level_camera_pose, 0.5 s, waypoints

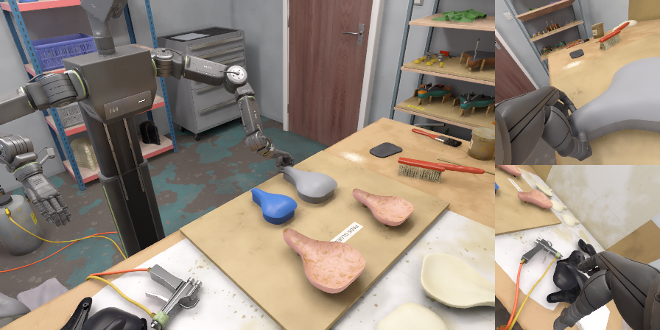R -541 543 707, 3 100 -3, 77 -4 -63, 81, tips 13 -10 103, 18 89 104, 3 90 105, -11 90 102, -24 88 86. L 129 773 1228, 27 92 -28, -75 2 -66, 21, tips 13 -15 92, 14 -61 93, 5 -36 59, -8 -34 53, -18 -34 48. Base. Camera 831, -3 51 86, 100 6 0
R365636427503600497577496437081t500500500i500500500m500500500r500500500l500500500 L532693557527592472425502434021t500500500i500500500m500500500r500500500l500500500 B500500500

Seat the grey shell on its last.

L532693557527592472425502434032t500507499i499491499m500500502r500500501l500500501
